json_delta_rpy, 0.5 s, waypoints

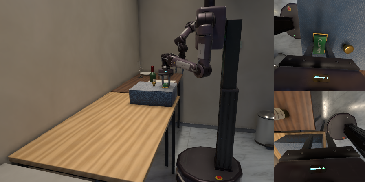R 280 -226 977, 14 0 -99, -99 0 -14, 45. L 356 -1 926, 0 0 -100, 100 0 0, 39. Base. Camera 58 1607 1333, 31 -91 -27, -95 -31 -4

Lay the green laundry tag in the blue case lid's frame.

{"right": {"position": {"x": 0.1, "y": 0.0, "z": 0.0}, "rotation": {"roll": -0.1, "pitch": 0.0, "yaw": 0.0}}, "left": {"position": {"x": -0.2, "y": 0.1, "z": -6.0}, "grip": 0.30}, "base": {"forward": 0.0, "left": -0.1, "turn_left": 0.0}}
